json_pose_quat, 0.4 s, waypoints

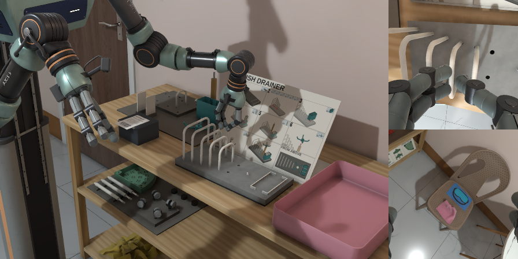R 506 -286 1211, 65 -9 -76, 41 -79 45, 126, tips 0 -75 146, 12 74 147, -12 74 147. L 450 396 944, -20 4 -98, 96 -21 -20, 3, tips 0 11 146, 12 -10 147, -12 -9 146. Base. Camera 1033 -898 1606, -43 79 -43, 87 49 1
{"right": {"position": [0.506, -0.286, 1.211], "rotation": [0.153, 0.892, 0.285, 0.315], "gripper": 0.126, "thumb": [0.000, -0.075, 0.146], "index": [0.012, 0.074, 0.147], "middle": [-0.012, 0.074, 0.147]}, "left": {"position": [0.450, 0.396, 0.944], "rotation": [0.078, -0.775, -0.624, 0.066], "gripper": 0.003, "thumb": [0.000, 0.011, 0.146], "index": [0.012, -0.010, 0.147], "middle": [-0.012, -0.009, 0.146]}, "base": [0.000, 0.000, 0.000]}

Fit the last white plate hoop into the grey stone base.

{"right": {"position": [0.505, -0.287, 1.211], "rotation": [0.153, 0.893, 0.285, 0.314]}, "left": {"position": [0.445, 0.402, 0.946], "rotation": [0.085, -0.777, -0.621, 0.060], "gripper": 0.006, "thumb": [0.000, 0.015, 0.146], "index": [0.012, -0.014, 0.147], "middle": [-0.012, -0.013, 0.146]}}
